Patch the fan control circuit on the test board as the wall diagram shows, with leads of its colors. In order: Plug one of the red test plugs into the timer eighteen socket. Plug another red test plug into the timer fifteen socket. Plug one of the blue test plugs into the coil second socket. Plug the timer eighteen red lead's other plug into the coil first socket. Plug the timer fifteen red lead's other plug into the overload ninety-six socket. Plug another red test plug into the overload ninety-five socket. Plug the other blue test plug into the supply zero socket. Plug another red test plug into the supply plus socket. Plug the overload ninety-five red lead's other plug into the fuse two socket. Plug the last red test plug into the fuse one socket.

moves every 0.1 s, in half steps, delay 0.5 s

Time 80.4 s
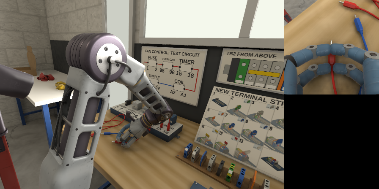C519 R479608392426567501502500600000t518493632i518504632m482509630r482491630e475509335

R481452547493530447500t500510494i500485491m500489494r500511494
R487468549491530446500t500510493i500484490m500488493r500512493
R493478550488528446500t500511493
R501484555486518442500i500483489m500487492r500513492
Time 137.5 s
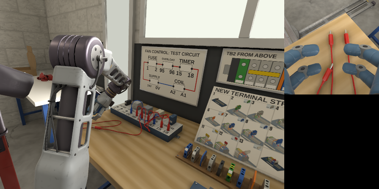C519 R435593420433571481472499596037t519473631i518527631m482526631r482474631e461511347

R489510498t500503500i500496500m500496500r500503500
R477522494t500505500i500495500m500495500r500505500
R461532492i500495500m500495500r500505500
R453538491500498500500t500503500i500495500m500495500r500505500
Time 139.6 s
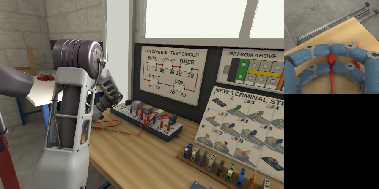C519 R421609416429567478469499595000t519491631i518506631m482509631r482489631e458513353

Rt500504498i500494497m500493497r500507498
Rm500493497
Ri500494497m500493497r500507497
R498502501t500504497i500493496m500492496
R497490502t500505497i500492496m500491496r500508496
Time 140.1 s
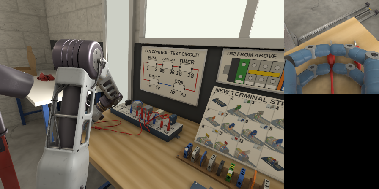C519 R421609416429567478469499595000t519492631i518505630m482509630r482490630e458513353

R497472507502500499500i500492495m500491495r500509496
R498442516502504496500t500506497i500491495m500490495r500510495
R502422525502510489500t500506496i500490494m500489494r500511494
R511416534506522477500t500507496i500490493m500488493r500512493
R521424542508532466500t500507495i500489492m500488492
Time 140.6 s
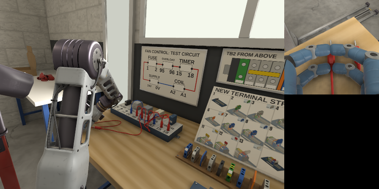C519 R421609416429567478469499595000t519492630i518504630m482508630r482490630e458513353

R527438544507540460500t500508495i500488492m500487491r500513492
R533456545503544457500m500486491r500514492
R536466543500546457500t500508495i500487492m500485491r500515491
R539474544497546456500t500509494i500486491m500485490r500516490
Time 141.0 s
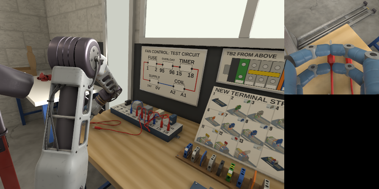C519 R421599419431570481472499596000t519493630i518504630m482508631r482490631e457511348

R542480544494542456500i500486490m500484489
R544484548492536452500t500510494i500485490m500483489r500517489
R549488549489522447500t500510493i500484489m500482488r500518488
R554492548484508443500t500511492i500483488m500482487
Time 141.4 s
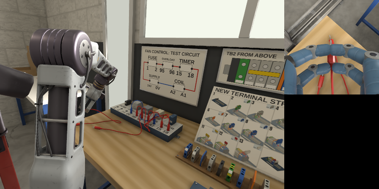C519 R427586428451587499498500600000t519493630i518503630m482508631r482490631e455508338

R556498544484492443500m500481486r500519487
R555502540486480442500t499512492i500482487m500480486r500520486
R556508537488472443500m500479485r500521485
R559514538491470446500t500513491i500481486
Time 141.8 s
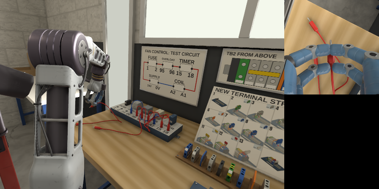C519 R437582438482598506527499596000t519493630i518503630m482508631r482490631e452509341

R570520537493474447500i500480485m500478484r500522484
R579528539494478448500t500513490i500479484m500477483r500523484
R581536535497486459500t500514490m500477482r500523483
R577538528497492471500i500478483m500476481r500524482
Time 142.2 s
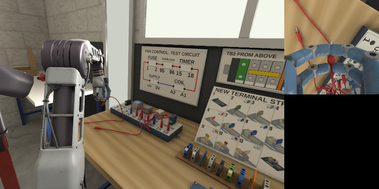C519 R450581447522597496525498597000t519493630i518503630m482508631r482490631e448514356

R558530519t500515489i500478482r500525481
R537522512i500477482m500475480
R518508505501500497500i500476481m500474479r500526480
Rt500516488i500476480
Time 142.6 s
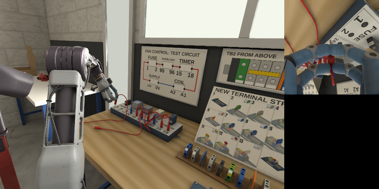C519 R465584455557582499506498600000t519494630i518503630m482508631r482490631e445519364

Rm500473478r500527479
Rt500517487i500475479m500473477r500528478
R500502500i500474478m500472477r500528478
R502508499t500518486i500474477m500471475r500529476
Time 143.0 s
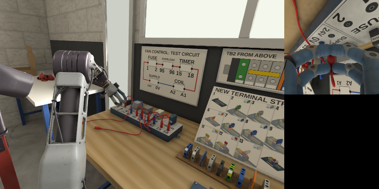C519 R477590460567574500502498600000t519494630i518503630m482508631r482490631e447521369

R503514501502500499500i500473477
R503516501t499518485i500473476m500470474r500530475
R502516499
R500518500
R500520500
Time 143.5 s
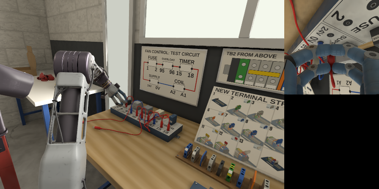C519 R478590460568574500502498600000t519494630i518503630m482508631r482490631e447522369

R500522500
R502524499
R503526501
R504530499
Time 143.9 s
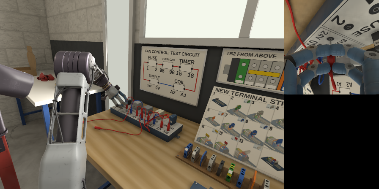C519 R478593460568573500502497600000t518494630i518503630m482508631r482490631e447522369

R504524499
R506518498m500470475
R506506498r500529477
R503496498
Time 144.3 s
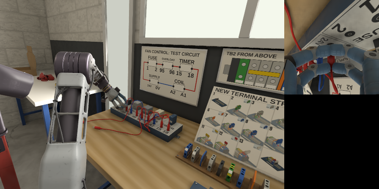C519 R478596460568573501502497600000t517494630i518503630m482508631r482490631e446522370

R503494498t501518485
Rt501514488i500478481m500474479r500526481
Rt501510491i500483486m500478484r500521486
Rt500506494i500489491m500483489r500516490
